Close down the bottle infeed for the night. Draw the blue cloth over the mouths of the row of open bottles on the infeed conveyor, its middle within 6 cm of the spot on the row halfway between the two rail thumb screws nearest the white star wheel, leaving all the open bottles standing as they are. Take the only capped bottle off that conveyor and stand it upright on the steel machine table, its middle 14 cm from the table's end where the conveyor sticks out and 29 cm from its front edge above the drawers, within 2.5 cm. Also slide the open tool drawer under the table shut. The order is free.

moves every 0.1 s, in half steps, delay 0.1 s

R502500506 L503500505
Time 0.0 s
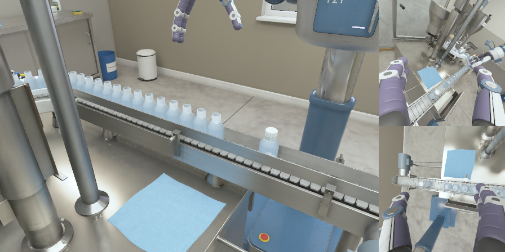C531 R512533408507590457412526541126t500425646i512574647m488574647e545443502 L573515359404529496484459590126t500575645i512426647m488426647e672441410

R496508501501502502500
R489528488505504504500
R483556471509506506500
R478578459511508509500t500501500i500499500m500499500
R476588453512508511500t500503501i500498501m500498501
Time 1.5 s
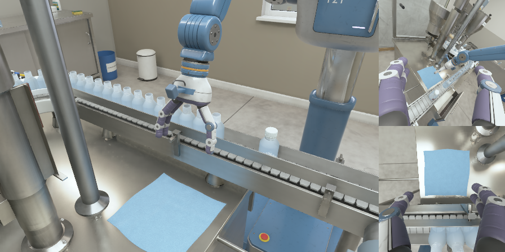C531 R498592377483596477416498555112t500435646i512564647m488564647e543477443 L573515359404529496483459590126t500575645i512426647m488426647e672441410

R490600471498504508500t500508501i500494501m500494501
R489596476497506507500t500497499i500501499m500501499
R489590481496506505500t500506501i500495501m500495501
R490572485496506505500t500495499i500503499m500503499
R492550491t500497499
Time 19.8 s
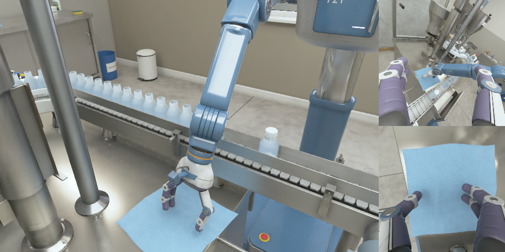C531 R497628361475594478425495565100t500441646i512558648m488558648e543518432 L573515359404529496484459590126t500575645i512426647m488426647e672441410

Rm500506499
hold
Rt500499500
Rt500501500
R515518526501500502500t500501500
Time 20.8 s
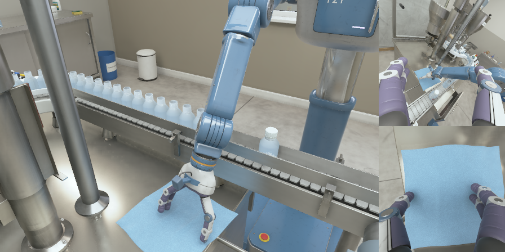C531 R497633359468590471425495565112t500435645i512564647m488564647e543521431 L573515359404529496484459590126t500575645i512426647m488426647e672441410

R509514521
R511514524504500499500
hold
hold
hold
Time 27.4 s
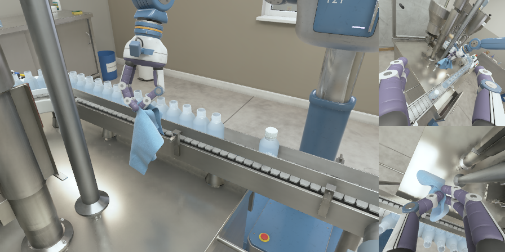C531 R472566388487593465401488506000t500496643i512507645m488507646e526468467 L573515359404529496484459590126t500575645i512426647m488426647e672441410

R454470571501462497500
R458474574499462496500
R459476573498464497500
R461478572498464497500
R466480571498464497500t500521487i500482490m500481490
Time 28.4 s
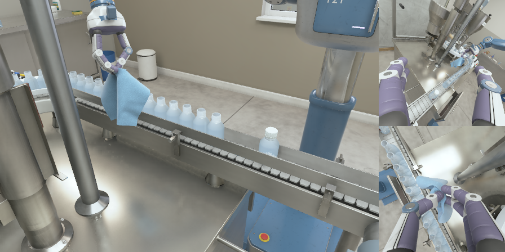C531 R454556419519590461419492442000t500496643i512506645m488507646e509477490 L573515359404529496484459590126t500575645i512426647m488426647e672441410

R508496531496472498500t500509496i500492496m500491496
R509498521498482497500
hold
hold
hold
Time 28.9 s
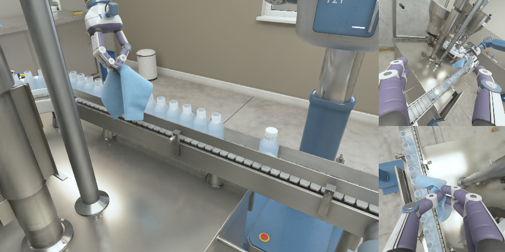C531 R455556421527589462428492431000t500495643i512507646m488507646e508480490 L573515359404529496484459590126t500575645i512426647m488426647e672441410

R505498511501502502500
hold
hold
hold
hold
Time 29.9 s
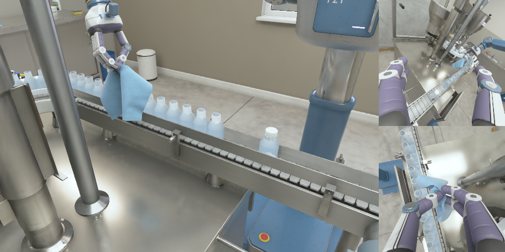C531 R455556421526589462428492431000t500495643i512507646m488507646e508480490 L573515359404529496484459590126t500575645i512426647m488426647e672441410

hold
hold
hold
hold
hold
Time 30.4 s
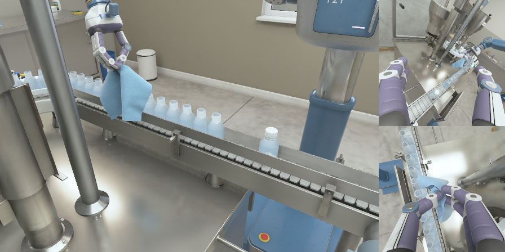C531 R455556421526589462428492431000t500495643i512507646m488507646e508480490 L573515359404529496484459590126t500575645i512426647m488426647e672441410

hold
hold
hold
hold
hold
hold
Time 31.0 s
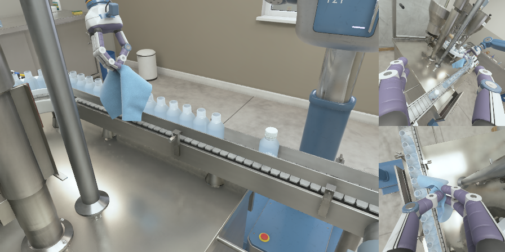C531 R455556421526589462428492431000t500495643i512507646m488507646e508480490 L573515359404529496484459590126t500575645i512426647m488426647e672441410

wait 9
R520498527
R537498545
R549496559
R553498566t500511495i500490496m500489495
R555502564502500499500
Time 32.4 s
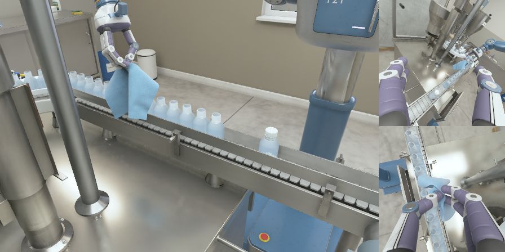C531 R462556428526589462428491431000t500495643i512507646m488507646e510475506 L573515359404529496484459590126t500575645i512426647m488426647e672441410

R553510561t500514493i500488495m500486494
R550522558t500517490i500485492m500484492
R547532553t500520488i500483491m500481490
R544540545502500496500t500519489m500482491
R539544537t500513493i500488494m500486494
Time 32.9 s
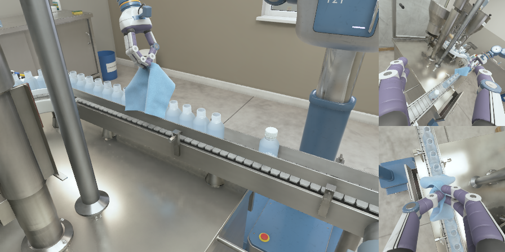C531 R474562439526589462428491431000t500496643i512507646m488507646e509483527 L573515359404529496484459590126t500575645i512426647m488426647e672441410

R527548523t500510495i500491496m500489495
R516548509
R508540502
R508530502
R507514507
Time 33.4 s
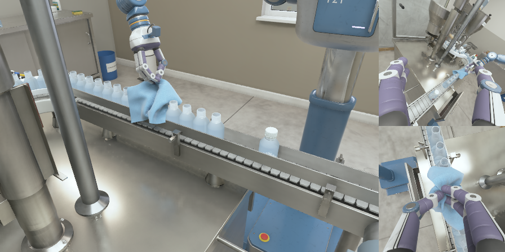C531 R477575439527589462428493431000t500496643i512507646m488507646e507485523 L573515359404529496483459590126t500575645i512426647m488426647e672441410

hold
hold
hold
hold
hold
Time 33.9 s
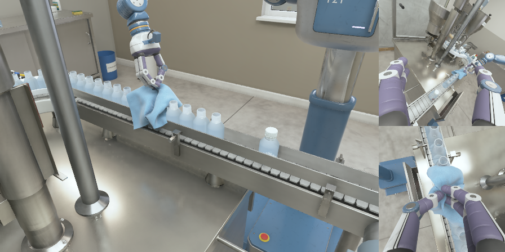C531 R477576438527589462428492431000t500496643i512507646m488507646e507485522 L573514359404529496484459590126t500575645i512426647m488426647e672441410

hold
hold
hold
hold
hold
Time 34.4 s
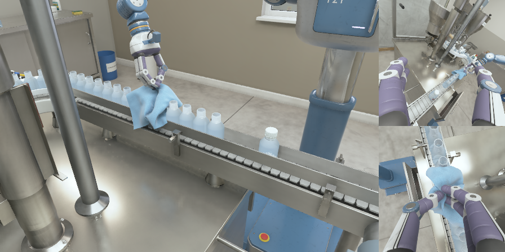C531 R477576438527589462428492431000t500496643i512507646m488507646e507485522 L573515359404529496484459590126t500575645i512426647m488426647e672441410

hold
R507492517t500509495m500490495
R507488517t500504497i500495497m500494497
R507486517t500487501i500511500m500510500
R508482516t500490502i500507501m500506500
R508464516502498499500t500477502i500520501m500519500
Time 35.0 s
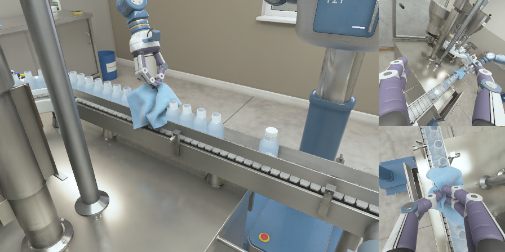C531 R477574438527589462428492431007t500488644i512512646m488512646e507485522 L573515359404529496484459590126t500575645i512426647m488426647e672441410

R512450511499496496500t500491502i500507501m500507501
R534454490499492491500t500484500i500515500m500516500
R559470463500488486500t500496500i500505500m500506500
R579482442500486486500t500489500i500512500m500512500
R587486432499488488500t500496500i500505500m500505500
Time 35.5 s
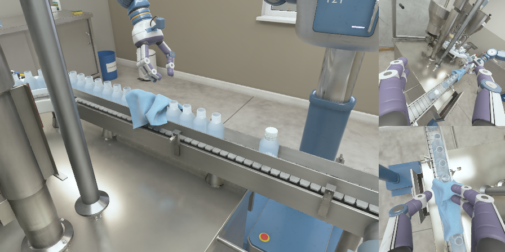C531 R487566430537586465434497425039t500471645i512527647m488528646e510475512 L573514359405529496483459590126t500575645i512426647m488426647e672441410

R589490431500490493500t500492500i500509500m500508500
R590490433500490493500i500505500
R593490434500490493500t500494500i500506500m500506500
R593492431499490496500t500496500i500504500
R593494431499492498500i500503500m500503500
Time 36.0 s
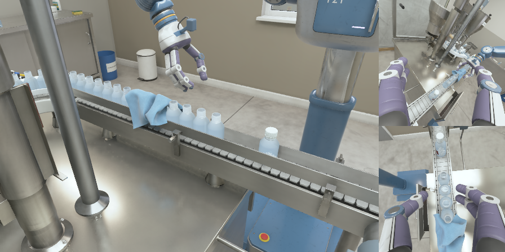C531 R510564410545584470442501419057t500462646i512536647m488536647e521463486 L573514359405529496483459590126t500575645i512426647m488426647e672441410

R595496430499492498500
R595498430500492500500
R596500431500492500500
R595508437499492503500
R590516440499490503500
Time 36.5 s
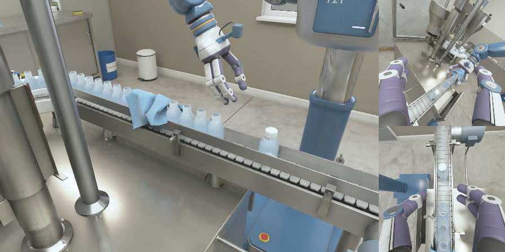C531 R533564392545585474448502414059t500461645i512538647m488537646e543458461 L573515359405529496483459590126t500575645i512426647m488426647e672441410

R569524456498492504500
R544528476498494504500
R521520491
R507506500500498500500
hold
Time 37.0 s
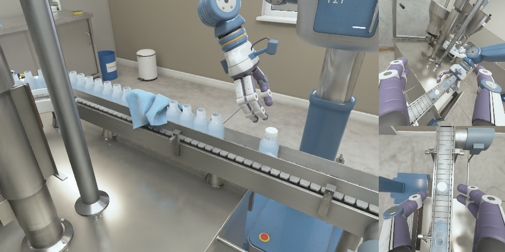C531 R543570385544587477452500412059t500461645i512538647m488538646e553461451 L573515359404529496483459590126t500575645i512426647m488426647e672441410

hold
hold
hold
R505498504
R505498504
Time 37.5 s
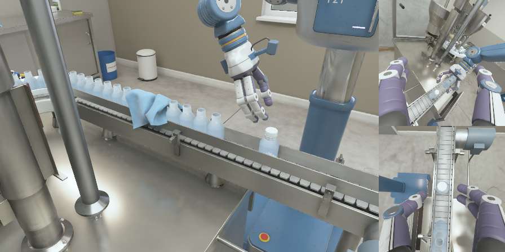C531 R543570385544587477453501412059t500461645i512538647m488538646e553461451 L573515359404529496484459590126t500575645i512426647m488426647e672441410

hold
hold
hold
R511518498t500503500i500498500m500498500
R518538495t500508499i500494499m500494499
R522550493t500504500i500497500m500497500
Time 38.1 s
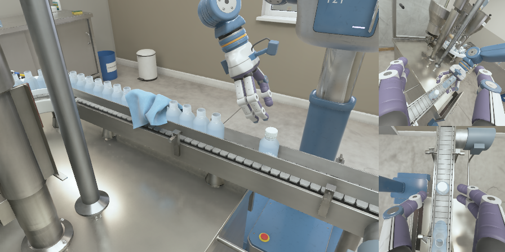C531 R544572384544587477453501412057t500463645i512537647m488537646e554463448 L573514359404529496484459590126t500575645i512426647m488426647e672441410

R522552493t500513498i500490499m500490499
R520544494t500502500i500498500m500498500
R517532496t500509498i500493499m500493499
R513516501497500499500t500495501i500502501m500502501
hold
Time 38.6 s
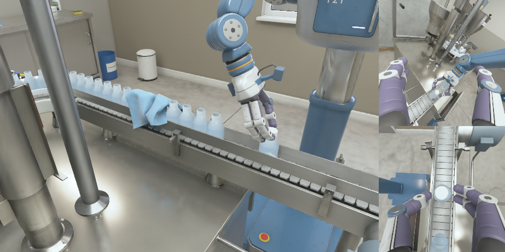C531 R548584382544587477453501412039t500473644i512529646m488529646e554469443 L573515359404529496483459590126t500575645i512426647m488426647e672441410

hold
Rt500504500i500495500m500495500
Rt500505500m500495500
Rm500495500
Rt500504500i500495500m500495500
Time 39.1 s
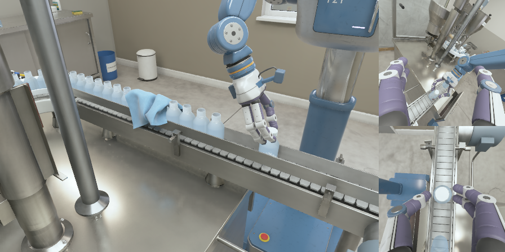C531 R548584382544587476453500412038t500472645i512527647m488527647e554469443 L573515359404529496484459590126t500575645i512426647m488426647e672441410

Rt500503499i500497499m500497499
Rt500512497i500491498m500491498
Rt500503499i500497499m500497499
Rt500509498i500492499m500493499
Rt500502500i500497500m500498500
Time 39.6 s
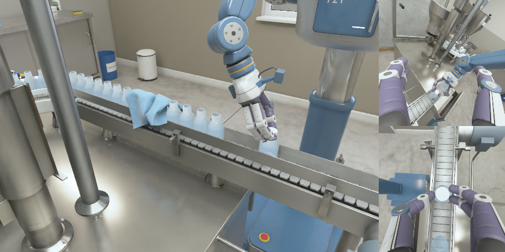C531 R548584382544587476453500412024t500480644i512520646m488520645e554469443 L573515359404529496484459590126t500575645i512426647m488426647e672441410

Rt500514495i500489497m500489497
Rt500524489i500481492m500481493
Rt500526487i500479491m500480492
Rt500526488i500477491m500479492
Rt500525488
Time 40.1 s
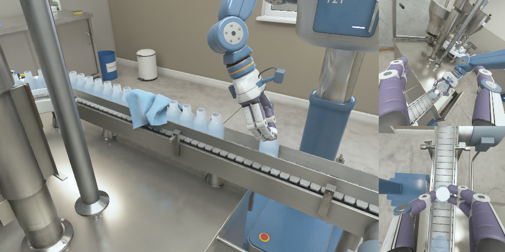C531 R548584382544587476453500412018t500483643i512519645m488518645e554469443 L573515359404529496484459590126t500575645i512426647m488426647e672441410

hold
Rt500524488i500478491m500480492
R504496502t500523489i500479491m500481492
R504480502t500522490i500480492m500482493
R504462502
R505444504t500521490
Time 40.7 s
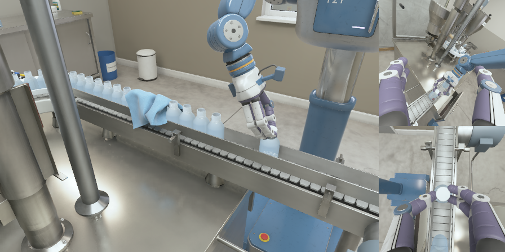C531 R548581382544587476453500412018t500483644i512518646m488517645e555467444 L573515359404529496484459590126t500575645i512426647m488426647e672441410

R507432503m500483493
R505432504
R505442504
R504466502
Rt500520491i500481493m500483494
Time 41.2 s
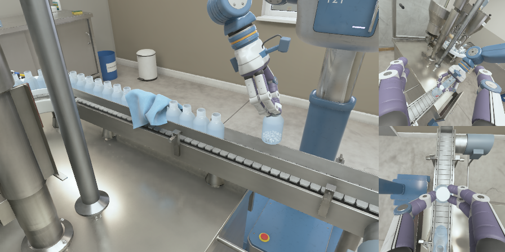C531 R548566382544587476452500412018t500483644i512518646m488517645e559460450 L573514359404529496484459590126t500575645i512426647m488426647e672441410

R504498502
hold
R501496502m500484494
R482494498500506500500
R457492490500512500500t500519492i500482493
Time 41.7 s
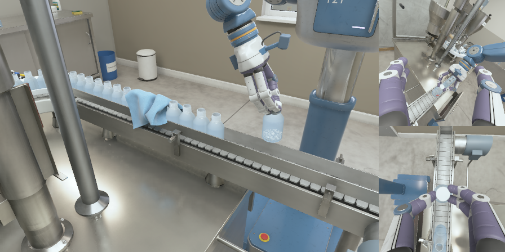C531 R546566381544587476451500413018t500483644i512518646m488517646e558460450 L573515359404529496484459590126t500575645i512426647m488426647e672441410

R428496483500516500500
R407504480500522500500
R402518483500524500500
R402532486498524501500
R410544490499524503500t500518492i500483493m500485494
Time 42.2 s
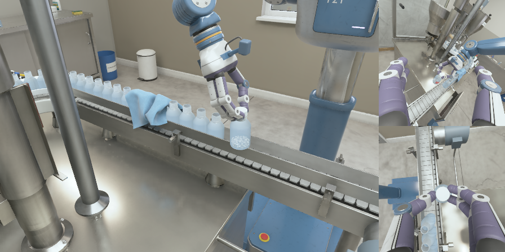C531 R523569376539586468436501423018t500483644i512518646m488517646e540468452 L573515359405529496483459590126t500575645i512426647m488426647e672441410

R416552493499524503500m500486494
R416560496499524503500
R420562498498524501500
R421566500500526500500
R425570502500526500500
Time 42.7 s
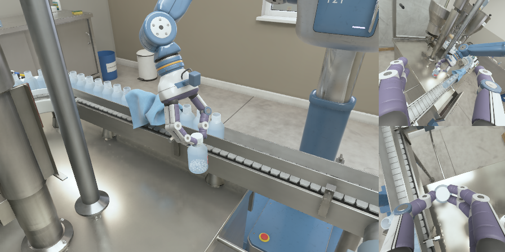C531 R501585374532586461421501438018t500482644i512518646m488517645e526485451 L573515359404529496483459590126t500575645i512426647m488426647e672441410

R434578505501526502500
R448582508501526502500
R466588510500522500500
R488582511500516500500
R502576511500510500500
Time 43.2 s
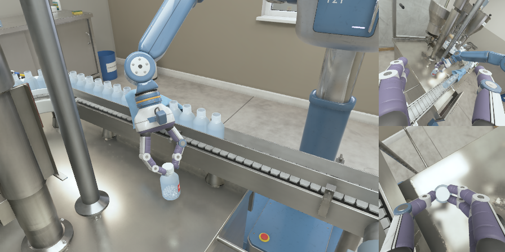C531 R487607374525587457411503455018t500482644i512518646m488517645e520505449 L573515359405529496483459590126t500575645i512426647m488426647e672441410

R512564511
R517548515
R517534518502500499500
R517518518
R518512519t500515494i500487495m500489496
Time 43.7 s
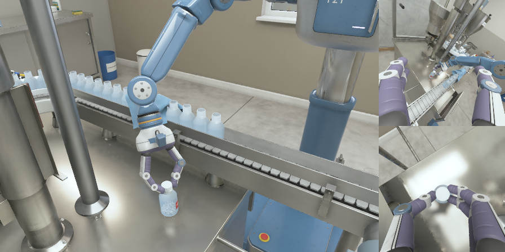C531 R486616373522587456410501456018t500482644i512518646m488517645e521514448 L573514359404529496484459590126t500575645i512426647m488426647e672441410

Rt500505498i500496499m500496499
Rt500499500i500501500m500501500
Rt500497500i500503500m500503500
Rt500496500i500505500m500505500
Rt500484501i500516500m500517501
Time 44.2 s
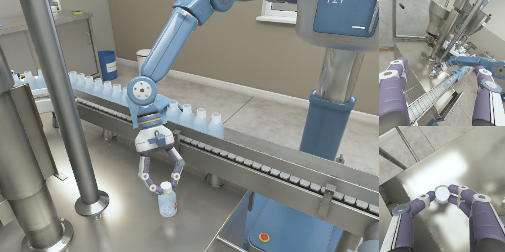C531 R486616373522587455410500456025t500479644i512521646m488520646e521514448 L573515359404529496484459590126t500575645i512426647m488426647e672441410

Rt500484501
Rt500488501i500511500m500512501
Ri500504500
Rm500501500
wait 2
R519480521
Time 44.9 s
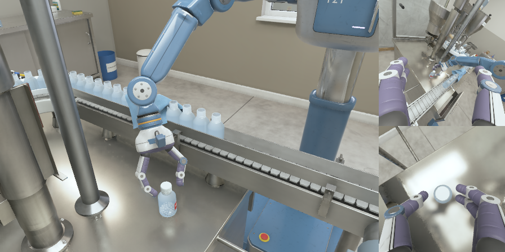C531 R486617373522587455410500456054t500464645i512535646m488535647e521514448 L573515359404529496484459590126t500575645i512426647m488426647e672441410

R518448519502500496500
R520416527499500491500
R528404542496500486500
R535400553496500483500
R541406562498498482500
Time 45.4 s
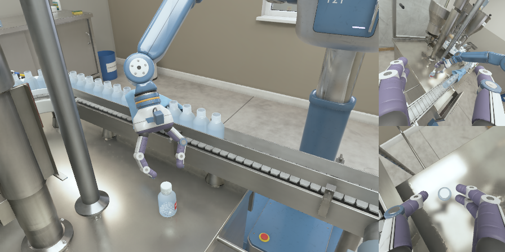C531 R488598376526584453410503456054t500464645i512535646m488535647e519493455 L573515359404529496484459590126t500575645i512426647m488426647e672441410

R544408567501498483500
R544414569502496484500t500501500m500499500
R547418574503496486500t500504500i500497500m500497500
R553428583503496486500i500496500
R557444589506494487500t500508499i500494500m500494499
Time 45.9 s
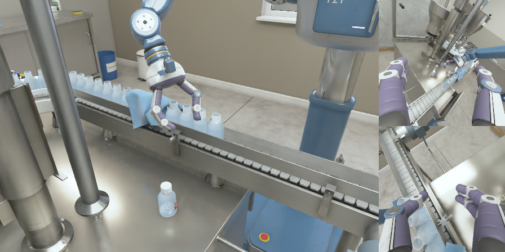C531 R500576393538580453412515454051t500466645i512534646m488533647e518472474 L573515359404529496484459590126t500575645i512426647m488426647e672441410

R559458595507492486500t500503500i500496500m500496500
R558478601512490485500t500505499i500496499m500496499
R558494605516490484500t500511497i500491498m500491498
R556512609519490485500t500502500i500498500m500498500
R551526610519490485500t500508498i500493499m500493499
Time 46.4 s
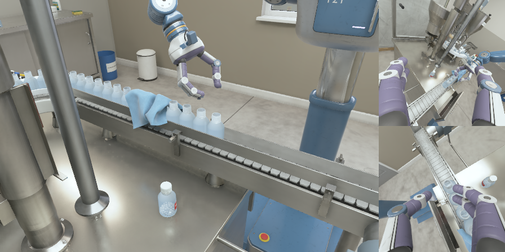C531 R517569416551577463419529449033t500476644i512526645m488525645e514468498 L573515359404529496484459590126t500575645i512426647m488426647e672441410

R543544608517490486500t500499501i500501501m500501501
R536558605518492488500t500508498i500494499m500494499
R529576601517496486500t500500502i500498501m500498501
R519586593513500487500t500503500i500497500m500497500
R508594584509506489500t500511497i500490498m500490498
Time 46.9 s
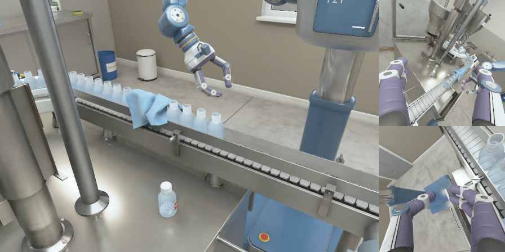C531 R527584439562574475427544449024t500480644i512522646m488521646e505485515 L573514359404529496484459590126t500575645i512426647m488426647e672441410

R500594577507510488500t500502501i500497501m500497501
R496596577505516489500t500500502i500498501m500497501
R493592577503518491500t500499502i500500501m500500501
R492588578501522494500t500511496i500491497m500491497
R492584578501522497500t500503500i500496500m500496500
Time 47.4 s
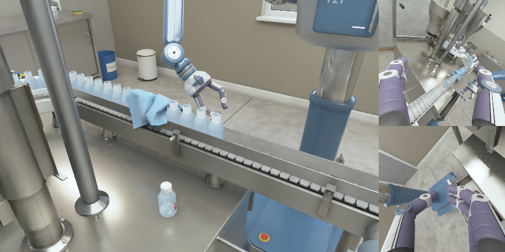C531 R526611455566568469426553459016t500484645i512517646m488517646e501504521 L573515359404529496484459590126t500575645i512426647m488426647e672441410

R491582580502526499500i500500501m500500501
R490580583501528502500t500503500i500498500m500497500
R489576584500532507500t500498502i500500501m500500501
R489572584499534510500t500503499i500497499m500497499
R487564578500536514500t500496501i500500501m500501501
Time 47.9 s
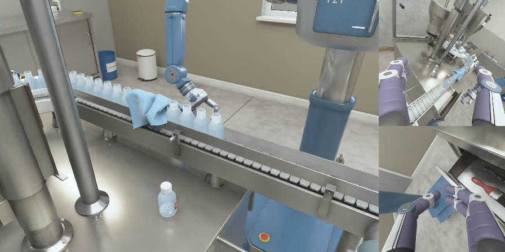C531 R522634473556568452418553479007t500489645i512513646m488512646e501517525 L573515359404529496484459590126t500575645i512426647m488426647e672441410

R485554568499536517500
R483546554501536519500t500497501i500501501
R481540544503534519500
R479536533506534520500
R476530525507536522500
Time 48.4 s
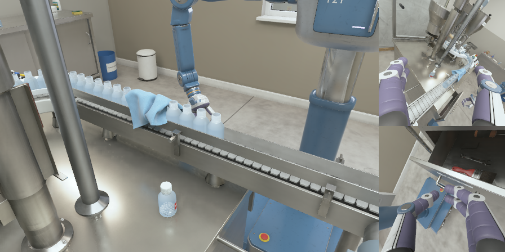C531 R518648487528575440409540506010t500486645i512513647m488513647e501525525 L573515359404529496484459590126t500575645i512426647m488426647e672441410

R474528519507536522500
R476526514507534522500
R477526508510532522500
R479524504511532524500
R483524499511532524500
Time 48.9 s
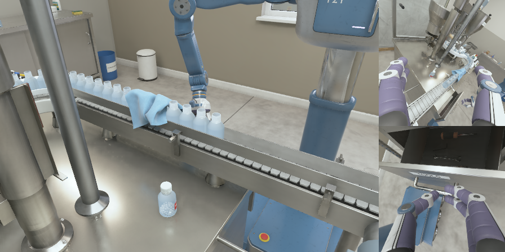C531 R510656490496581442409521536010t500486645i512513647m488513647e500532515 L573514359404529496483459590126t500575645i512426647m488426647e672441410

R485524496511530524500
R491524489510526522500
R493524486508518519500
R487530477503510512500
R479530468500504507500
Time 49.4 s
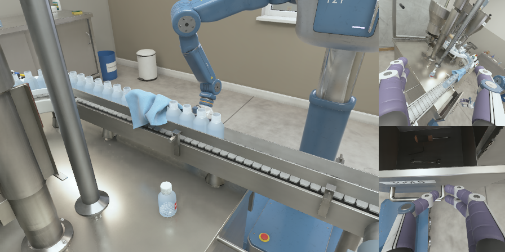C531 R507663488469582452417501555010t500486645i512513647m488513647e503543495 L573515359405529496483459590126t500575645i512426647m488426647e672441410

R467520454493502507500
R457508439487500509500
R453502433487500509500
R452500431487500509500i500502501
R455500436488500508500
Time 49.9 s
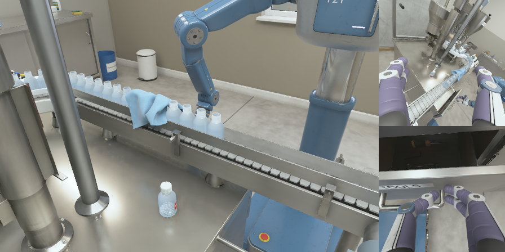C531 R497667475463576446417500556009t500486645i512512646m488513647e507547485 L573514359404529496483459590126t500575645i512426647m488426647e672441410

R462498443490500507500i500503501
R471496459493500504500
R478496471i500503501
R488498486
hold
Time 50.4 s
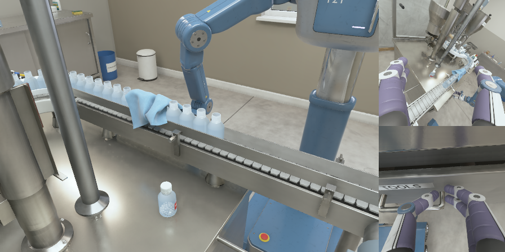C531 R489666463460571441417500556010t500486645i512514647m488513647e508547480 L573514359404529496484459590126t500575645i512426647m488426647e672441410

Ri500499500
R502498503
hold
hold
hold
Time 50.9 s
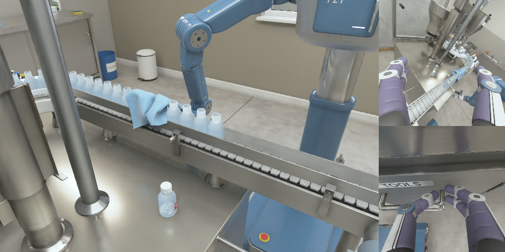C531 R489667463460571442417500556010t500486645i512513647m488513647e508547480 L573515359404529496484459590126t500575645i512426647m488426647e672441410

hold
R501498504
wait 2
R501500502
R508496512t500498500i500502500m500503500
R520492527
R531480547t500488500i500512500m500512500
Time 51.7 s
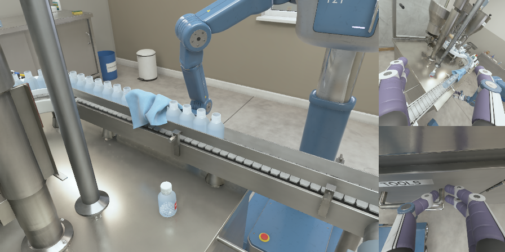C531 R490666465460571442417500556013t500485645i512514647m488514647e508547482 L573515359404529496484459590126t500575645i512426647m488426647e672441410

R541466562t500488500i500512500m500512500
R544456567
R543456561t500487500i500514500m500513500
R532466548t500491500i500509500m500509500
R522476533t500489500i500511500m500511500
